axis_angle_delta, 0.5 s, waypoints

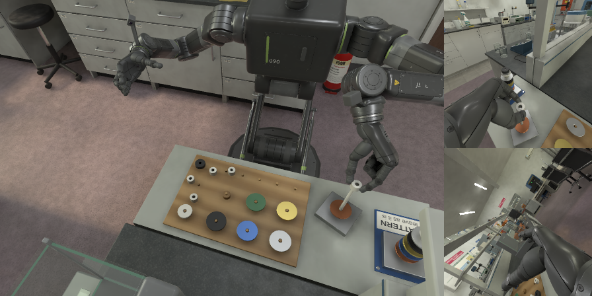R 377 -380 1045, 54 83 15, 83 -55 2, 96, tips 15 -12 123, 21 106 124, 4 106 125, -13 107 122, -28 104 102. L 539 217 961, 48 -24 -84, -48 -88 -2, 8, tips 15 -30 124, 15 -61 125, 7 -45 63, -10 -43 56, -22 -42 51. Base. Camera 925 40 1513, -58 -21 -78, -28 96 -5

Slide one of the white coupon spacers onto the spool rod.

right position: 0.0 0.0 0.0
left position: 0.0 0.0 -7.9; rotation: 0.01 1.00 0.01 0.1; gripper: 0.0; thumb: 0.1 -1.0 -0.3; index: 0.1 1.0 -0.3; middle: 0.0 0.0 0.0; ring: 0.0 0.0 0.0; little: 0.1 0.1 0.0
base: 0.0 0.0 0.0
